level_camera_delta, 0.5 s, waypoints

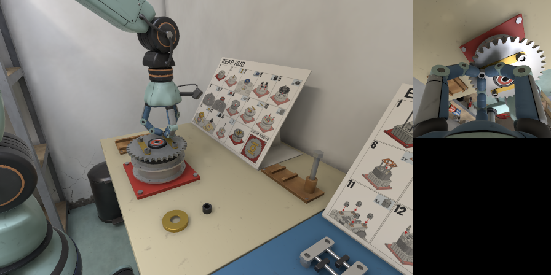R -112 251 552, -1 100 0, -45 0 -90, 12, tips 0 -14 132, 12 7 134, -13 6 133. Base. Camera 345, 0 42 91, 100 -1 0

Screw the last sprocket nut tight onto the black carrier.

R500500500500379500506t500497499i503501499m497502499 B500500500
